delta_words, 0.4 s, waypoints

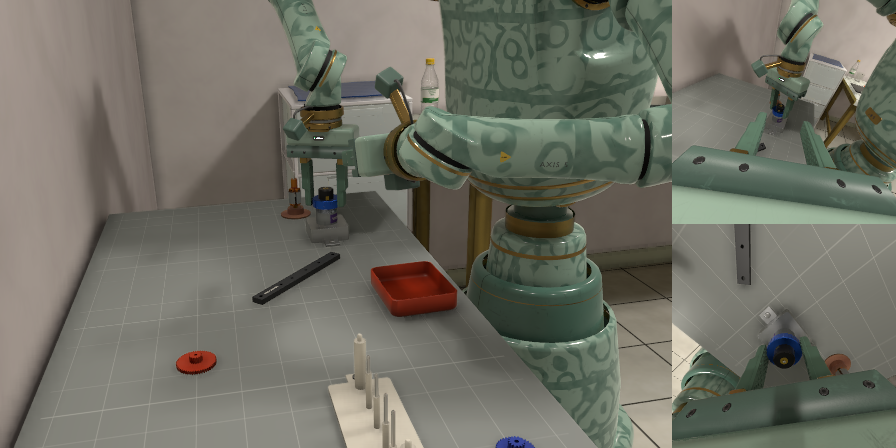R -28 332 1048, 0 100 0, -96 0 27, 44. L 38 219 875, -34 26 90, 93 -1 35, 48. Base. Camera 399, -1 34 94, 100 3 0

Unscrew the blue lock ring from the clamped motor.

R down 4 tipaway 0 open 10 L right 0 B500500500
